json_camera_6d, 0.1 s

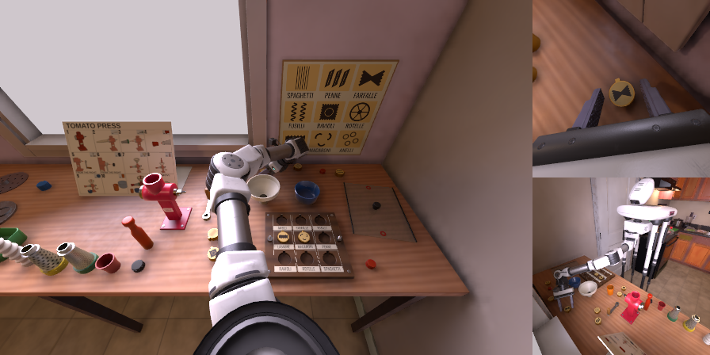R -6 -34 891, -58 35 74, 47 -60 65, 57. Base. Head 0 43. Camera 609, 0 -73 -68
{"arm": {"position": [-0.006, -0.034, 0.891], "rotation": [-0.666, -0.724, -0.181, 0.472, -0.596, 0.650], "gripper": 0.057}, "base": [0.000, 0.000, 0.000], "head": [0.001, 0.750]}

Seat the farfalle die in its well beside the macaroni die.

{"arm": {"position": [-0.006, -0.034, 0.891], "rotation": [-0.666, -0.724, -0.180, 0.472, -0.596, 0.650], "gripper": 0.028}, "base": [0.000, 0.000, 0.000], "head": [-0.001, 0.749]}
